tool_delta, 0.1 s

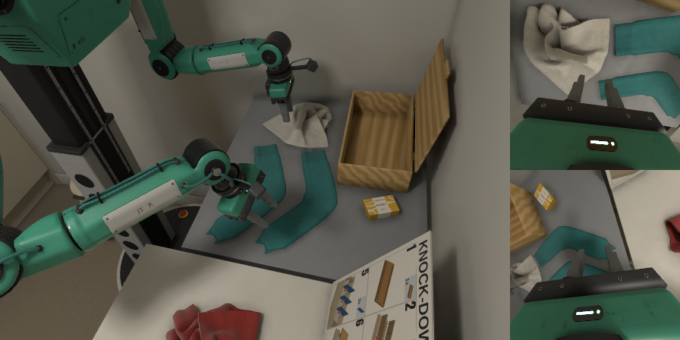R -58 644 475, 45 89 4, -43 26 -86, 40. L 11 679 865, 10 99 -4, -24 -1 -97, 40. Camera 1616, -9 72 68, 99 13 0

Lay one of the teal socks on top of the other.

R481508524483481526500 L500500500
